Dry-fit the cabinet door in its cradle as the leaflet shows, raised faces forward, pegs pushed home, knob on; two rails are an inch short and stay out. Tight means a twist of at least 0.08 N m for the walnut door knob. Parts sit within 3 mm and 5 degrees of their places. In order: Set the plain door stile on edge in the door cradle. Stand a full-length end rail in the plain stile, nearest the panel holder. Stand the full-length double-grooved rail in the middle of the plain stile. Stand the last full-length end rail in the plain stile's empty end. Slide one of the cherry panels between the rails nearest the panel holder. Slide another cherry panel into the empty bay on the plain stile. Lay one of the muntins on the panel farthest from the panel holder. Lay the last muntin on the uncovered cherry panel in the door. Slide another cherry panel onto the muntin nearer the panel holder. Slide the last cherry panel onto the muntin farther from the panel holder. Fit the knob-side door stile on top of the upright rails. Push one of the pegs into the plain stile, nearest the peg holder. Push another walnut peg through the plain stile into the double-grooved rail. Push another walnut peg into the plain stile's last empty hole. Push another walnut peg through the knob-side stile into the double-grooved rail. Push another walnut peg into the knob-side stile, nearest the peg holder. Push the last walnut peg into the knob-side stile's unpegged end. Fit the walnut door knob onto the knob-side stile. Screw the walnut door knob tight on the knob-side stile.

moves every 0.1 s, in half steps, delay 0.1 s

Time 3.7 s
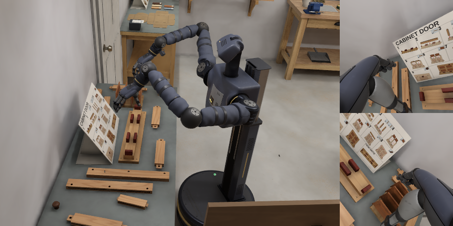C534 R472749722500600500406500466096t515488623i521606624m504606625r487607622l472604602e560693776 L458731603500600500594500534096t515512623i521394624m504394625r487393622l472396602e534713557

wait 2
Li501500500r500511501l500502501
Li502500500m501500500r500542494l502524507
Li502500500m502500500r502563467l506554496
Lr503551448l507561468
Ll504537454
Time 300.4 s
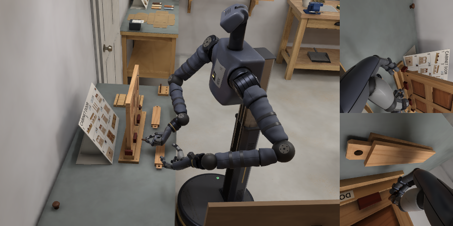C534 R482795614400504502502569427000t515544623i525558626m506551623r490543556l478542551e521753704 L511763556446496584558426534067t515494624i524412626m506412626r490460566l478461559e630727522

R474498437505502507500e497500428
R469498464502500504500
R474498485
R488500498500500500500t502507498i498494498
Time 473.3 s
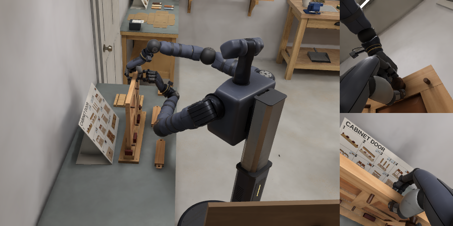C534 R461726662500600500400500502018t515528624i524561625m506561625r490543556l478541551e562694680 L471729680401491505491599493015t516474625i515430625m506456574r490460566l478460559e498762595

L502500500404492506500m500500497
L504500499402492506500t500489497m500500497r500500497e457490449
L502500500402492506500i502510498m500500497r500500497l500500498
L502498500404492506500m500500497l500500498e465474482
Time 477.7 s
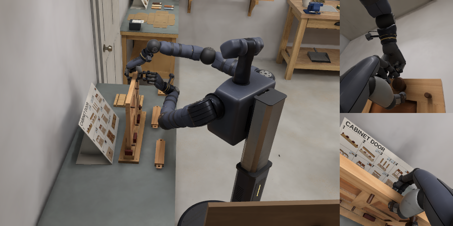C534 R461726662500600500400500502018t515529624i524562625m506561625r490543556l478541551e562694680 L472729680401489506494586551024t515480624i516426625m507457574r490460566l479461560e508757610

L500498500494500501500i500504500e488494498
L498498500478498501500t499497500i499503500e490510483
L500500500458494503500i499504500e489528463
L500500498434492504500t500497500
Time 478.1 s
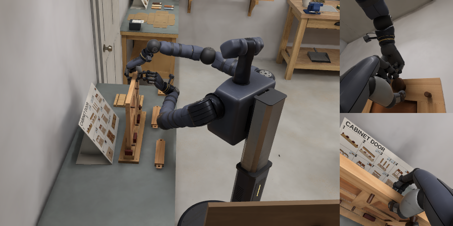C534 R461726662500600500400500502018t515529624i523562625m506561624r490543556l478541551e562694680 L472729681401490506493592539018t515476624i515430625m507457574r490460566l479461560e506759606

L498500498414490505500t500501500i501500500
L500500498404490508500t500497499i501503499l500500499
L502500500404492508500t500493498i501508498m500500498r500500497l500500498
L502500500404490508500t501489498i501511498m500500497l501500497
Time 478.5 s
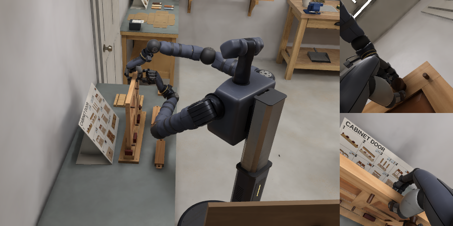C534 R461726662500600500400500502018t515529624i523562625m506561624r490543556l478541551e562694680 L471729680401490505489596475017t515476624i516431625m507457574r490460566l479461559e495762591

L502500500402490508500m500500497r500500497e457490449
L502500500404490506500m500500497r500500497l501499497
L500500500404490506500t500490498m500500497r500500497e465474482
L500500500404490506500i501510497m500500497r500500497l500500498
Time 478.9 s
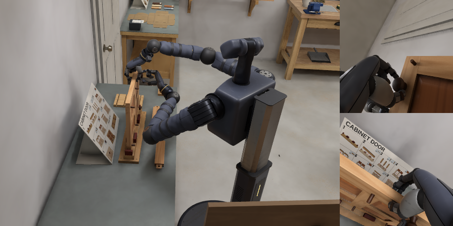C534 R461726662500600500400500502018t515529624i523562625m506561624r490543556l478541551e562694680 L472729680401490505490554417015t516475624i515433625m507457570r490460562l479461556e487759583

L502500500406490506500m500500497r500500497l500500498e472458516
L502500500418492506500
L502500500438494504500m500500497r500499498l500499498
L502498500466496500500
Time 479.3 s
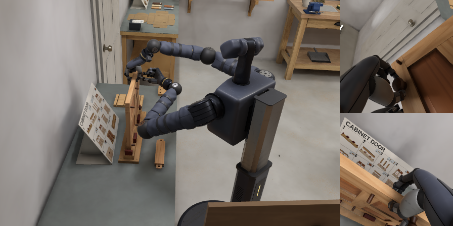C534 R461726662500600500400500502018t515529624i523562625m506561624r490543556l478541551e562694680 L471729680401488506495492400015t516475624i515433625m507457566r491460559l479460553e483751587

L502498500488498500500
L502498500498500500500t499489498i502509498m500499498r499499499l500499499
hold
Lt498492499i501507499m500499499
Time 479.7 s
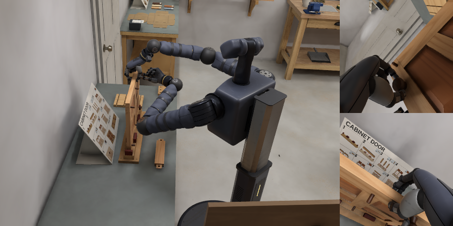C534 R461726662500600500400500502018t515529624i523562625m506561624r490543556l478541551e562694680 L472729680401489506496482402016t517475624i515433625m507456564r490459557l479459552e483750588

L500500500t500497499i500502499m500500501r501500500
L500500500506500499500t500501500i499500500m500501501r501501501l500501501
L500500500522502499500t500502500i500498500m500501501
L502500498542504497500t500503500i500497500
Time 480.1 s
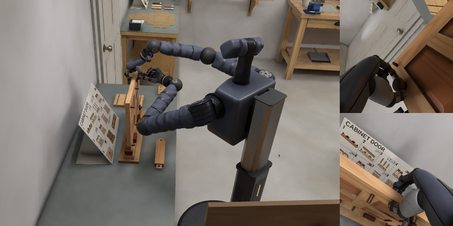C534 R461726662500600500400500502018t515529624i523562625m506561624r490543556l478541551e562694680 L472729680401489506495487401018t516477624i515432625m507456564r491459558l478459552e483751587

L500500498568506495500
L500500500588508495500e523540477
L502502502594512494500i500499500m500500502r500500501l501500501
L502500502596512496500t499501500i500498501m500500506r499500503l501501504
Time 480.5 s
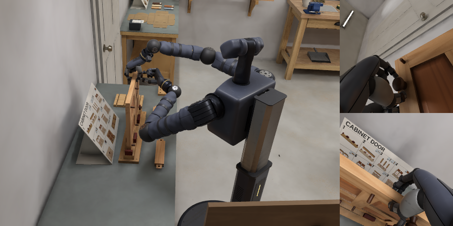C534 R461726662500600500400500502018t515529624i523562625m506561624r490543556l478541551e562694680 L471729680401490505491540409021t516479624i515430625m507457564r491460558l478460553e488759583

L502500500596510496500i500497501r499501504e535524524
L502500500596510496500m499500506
L500500502596510494500i500499500m499500505r500500502l500500502
L500500502598512494500r500500502
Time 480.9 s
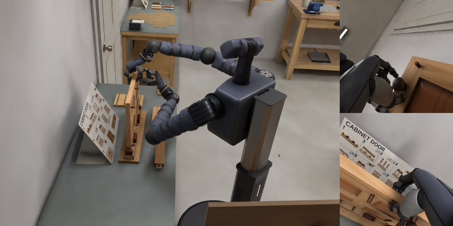C534 R461726662500600500400500502018t515529624i523562625m506561624r490543556l478541551e562694680 L471729680401489506488591460023t516480624i515427626m506457571r490461562l479461556e497764591

L502498502598510494500r500500502l500500502e550486574
L502500500594510494500r500500502l500500502
L502500500580508494500r500500502e541472567
L502500500562506494500e521464556
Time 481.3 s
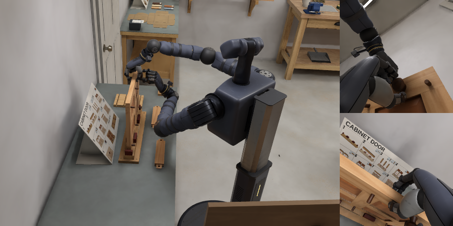C534 R461726662500600500400500502018t515529624i523562625m506561624r490543556l478541551e562694680 L472730680401488506491595530024t516480624i515426626m506457574r490460565l479461559e507760606

L500498500534502498500r500499501
L500498500510500499500
hold
hold
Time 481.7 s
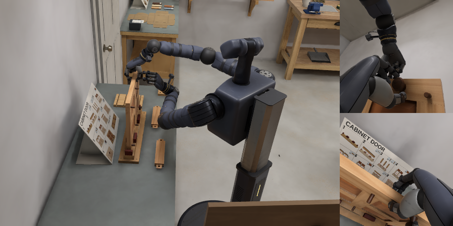C534 R461726662500600500400500502018t515529624i523562625m506561624r490543556l478541551e562694680 L472729680401488506493586550024t516480624i515426626m506457574r490460566l479461559e508756610

Lt500496500i500505500e494494499
L500500498496500501500t500495500
L500500498480498501500i500506500e490512481
L500502500460496503500t500496500i500506500e490528465
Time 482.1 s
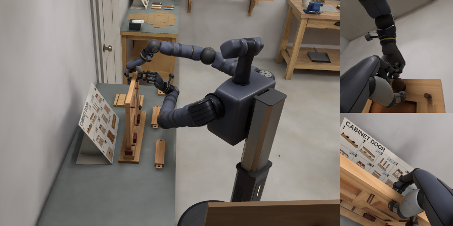C534 R461726662500600500400500502018t515529624i523562625m506561624r490543556l478541551e562694680 L472729680401489506493588547018t516477624i515430626m506457574r490460566l479461559e506757609

L500500500438492504500t499501500i500503500
L500500498420490506500t499495499i500506499
L500500498412490507500t500490498i501511497m500500497r500500497l500500498
L500500498412490507500t501485496i502514496l501500497
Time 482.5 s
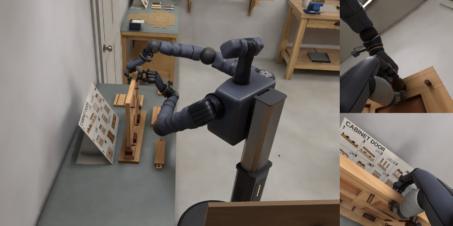C534 R461726662500600500400500502018t515529624i523562625m506561624r490543556l478541551e562694680 L471729680401489505489599498016t515476624i515432626m506457574r490460566l479461559e498762596

L502500500516502500500m500500497r500500497
Lt499485496i502515496m500500497r500500497l501499498
Lt501486497m500500497r500500497l500500498
Rm500496499 Lm500500497l500500498
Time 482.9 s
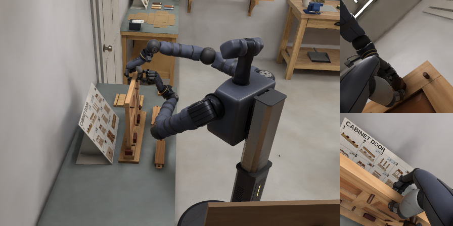C534 R461726662500600499400500502018t515528624i523561625m506561624r490543556l478541551e562694680 L471729680401489505488599496013t514473624i515433625m506457569r490460562l479460556e500762597

Lm500500497r500500497l500500498
hold
Lt503486497m500500497r500499497l500499498
hold
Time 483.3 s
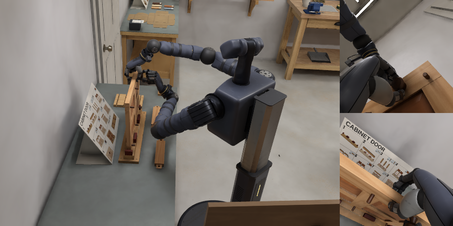C534 R461726662500600500400500502018t515528624i523561625m506561625r490543556l478541551e562694680 L471729680401489505489599496013t514473624i515433625m506457566r490460559l479460553e500762597

L502500500498500498500
L500500500486498500500m500499498r499499499l500499499
L500500500468496502500e477498477
L502500500452494504500
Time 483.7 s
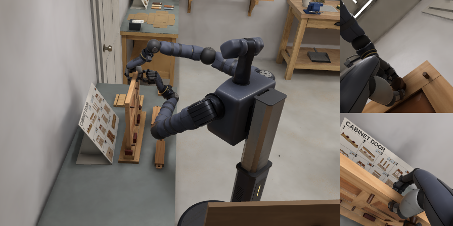C534 R461726662500600500400500502018t515528624i523561625m506561625r490543556l478541551e562694680 L471729680401489505489599488014t516473624i515433625m506456563r490459557l478459552e497762594

L502500502444494503500m500499500r500499499l500500499
L502502502458496501500
L502500502482500502500
hold
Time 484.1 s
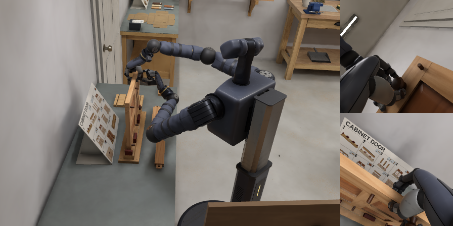C534 R461726662500600500400500502018t515528624i523561625m506561625r490543556l478541551e562694680 L471729680401489505488589456014t518473624i515433625m506455563r490458556l478458551e493762589

L502500502500500500500t498487496r500499500
hold
Li502514496
Lt499494499i501507499
Lt500501500i500499500r500501500
Lt500502500i500498500
Lt500503500i500497500
Lt500503500i500497500
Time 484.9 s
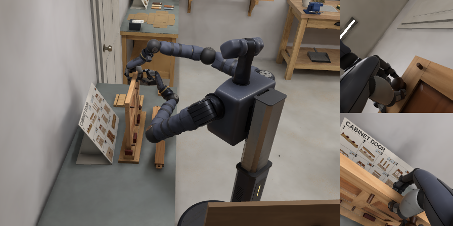C534 R461726662500600500400500502018t515529624i523561625m506561625r490543556l478541551e562694680 L471729680401489505488589456017t518475624i515431626m506455563r490458556l478459551e493762589

Lt499506500i500494500m500501503r500501502l500501502
Lt498505500m500501507r500501504l500501503
Li500497500m500502507l501502506
Lm500500506r500501506l501500504
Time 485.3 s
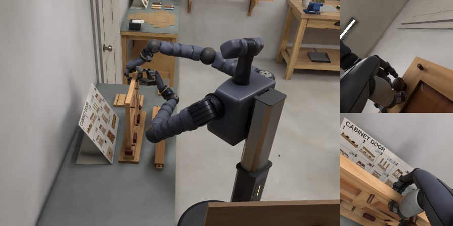C534 R461726662499600500400499502018t515529624i523562625m506561625r490543556l478541551e562694680 L471729680401489505488589456025t517481624i515425626m506456568r490459559l478460553e494762589

Lt499500500m500500505l501500502
Lm500500502r500501504l500500502
Lm500500502
Lr500500502
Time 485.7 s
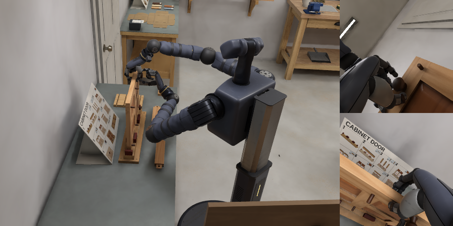C534 R461726662499600500400499502018t515529624i523562625m506561625r490543556l478541551e562694680 L471729680401489505488589456025t515481624i515425626m506457574r490460565l478460558e494762589

Ll500500502
Lt499499500i500502500l501501502
L502500500t499495500i500507500
L504500499498500500500t500495500
L504500499484498500500t500495500i500507500
L502500500464496503500t500496500i500507500
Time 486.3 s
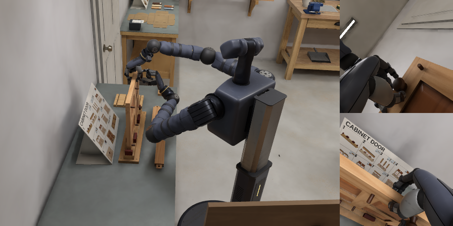C534 R461726662499600500400499502018t515529624i523562625m506561625r490543556l478541551e562694680 L472729680401489505488587451018t515477624i515430626m506457574r490460566l479461560e493762588

L500500498440494504500t500499500i500504499e474488473
L500500498416490505500t500494499i501508498m500500499r500500499l500499499
L500500500402490506500t501489497i503513496m500500497r500500497l500500497e466472484
L502502500398490505500t501486496i503516495l501500497
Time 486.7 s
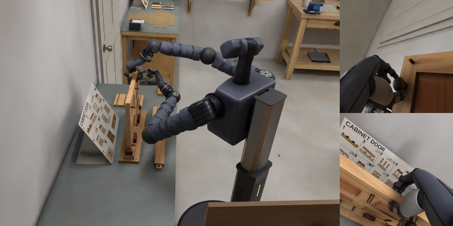C534 R461726662499600500400499502018t515529624i523561625m506561625r490543556l478541551e562694680 L472729680401489504491545411015t516475624i515432626m506457573r490460565l479461559e487758584

L502502500408490506500m500500497r500500497l501500497
L502502500424492504500t498487497i502516496m500500497r500500497l501499497e481462525
L502502500450496502500t496487497m500500497r500500497
Lm500500497r500500497l500500498
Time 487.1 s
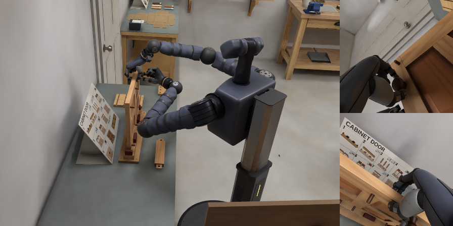C534 R461726662500600500400500502018t515529624i523561625m506561625r490543556l478541551e562694680 L472730680401489505496490401014t518474624i515433626m506457569r490460561l479460555e483751587

L502498500496500499500m500500497r500500497l500500498
hold
Lm500500498l500500498
Lt498494499i501507499l500500499
Lt500501500i500499500m500500501r500500501l500500501
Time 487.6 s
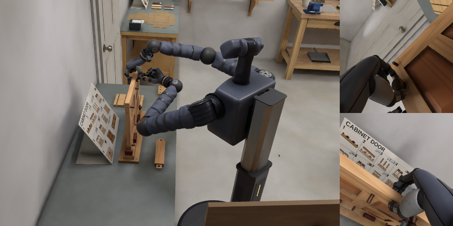C534 R461726662500600500400500502018t515529624i523561625m506561625r490543556l478541551e562694680 L472730680401489506496488401016t519475624i515433626m507457565r491460558l479460552e483751587

Lt500502500i500498500
Lt499503500i500497500
Lt499503500i500497500
Lt498506500i500494500m500500502r500500502l500500502
Lt498504500m500500505r500500503l500500503
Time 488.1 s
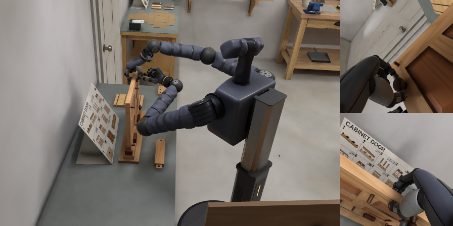C534 R461726662499600500400500502018t515529624i523562625m506561625r490543556l478541551e562694680 L472729680401489505496489401022t518479624i515428626m507457567r491460560l479460554e483751588

Lt498502500m500500506r500500504l500500503
Lt498500500m500500505r499499503l500500503
Lr499499503
Lm500500502r500500502l500500502
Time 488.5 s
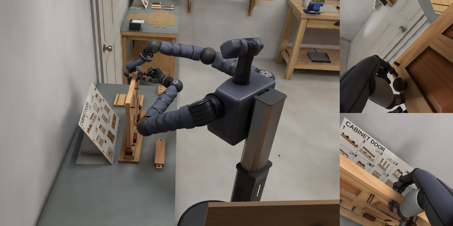C534 R461726662499600500400499502018t515529624i523562625m506561625r490543556l478541551e562694680 L472729680401489505496489401026t515481624i515425626m507457573r490460564l478460558e483751588

Li500501499r500500502
hold
Ll501500501
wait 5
L514500498
L536502497
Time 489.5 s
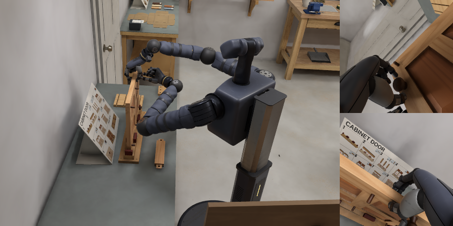C534 R461726662499600500400500502018t515529624i523562625m506561625r490543556l478541551e562694680 L472729680401489505496489401025t515481624i515426625m507457574r490460566l479460559e483751588

L536504499
L518502502
L504500499500498500500
hold
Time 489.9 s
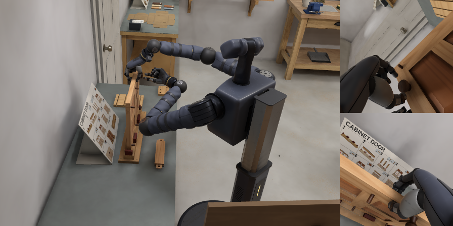C534 R461726662499600500400499502018t515529624i523562625m506561625r490543556l478541551e562694680 L478730680401489505496489401025t515481624i515426625m507457574r490460566l479460559e485752590

hold
L502500504t500499500
L512504517498500498500t500495500i500504500
L522506531495500495500
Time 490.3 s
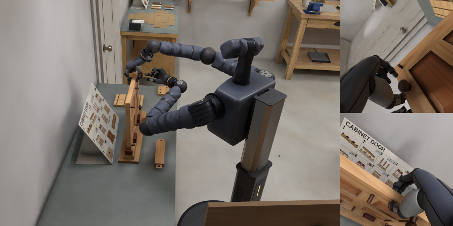C534 R461726662500600500400500502018t515529624i523562625m506561625r490543556l478541551e562694680 L478730681401490505497489401025t515481624i515426625m507457574r490460566l479460559e486752592

L524508549495498491500t500495500i500504500
L522510562493498491500t500496500i500504500
L513508555493498491500t500496500
L499506540495500493500t500496500i500504500
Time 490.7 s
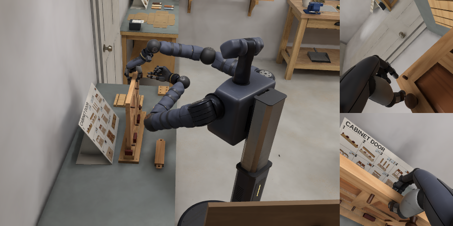C534 R461726662499600500400500502018t515529624i523562625m506561625r490543556l478541551e562694680 L483732692400496504497484401016t515475624i515431625m507457574r490460566l479460559e493751603

L485504524t500496500i500504500
L475500509500500498500t500496500i500504500
L480500503t499496500i500504500
L494500501t499496500i500504500
